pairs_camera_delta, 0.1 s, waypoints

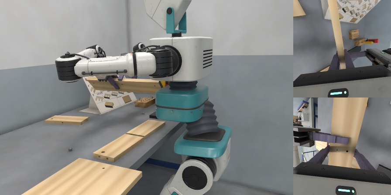R -117 -70 1294, -29 83 -47, 34 55 77, 100. L -156 -67 1313, 34 55 76, 30 -83 47, 18. Base. Camera 420, -3 -98 -21

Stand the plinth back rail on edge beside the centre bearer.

R: position x=+0 y=-1 z=+1 rotation rx=+0.1 ry=+0.6 rz=-0.2 grip=+26 | L: position x=+1 y=-1 z=-1 rotation rx=-0.1 ry=-0.3 rz=+0.3 grip=-18 | base forward=+0 left=+0 turn_left=+0.0
